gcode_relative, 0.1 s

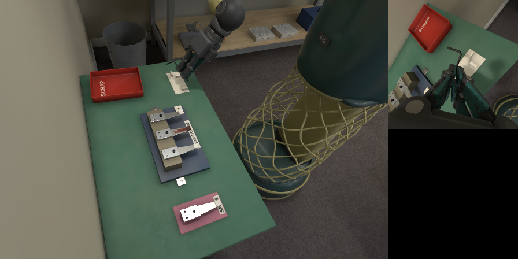R 681 -63 77, 54 -4 -84, -78 -39 -48, 3. Camera 891 522 605, -26 -52 -81, -95 30 11

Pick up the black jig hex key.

G91 G1 X5.9 Y11.0 Z9.4 A-8.3 B-0.4 C8.1 S0.0
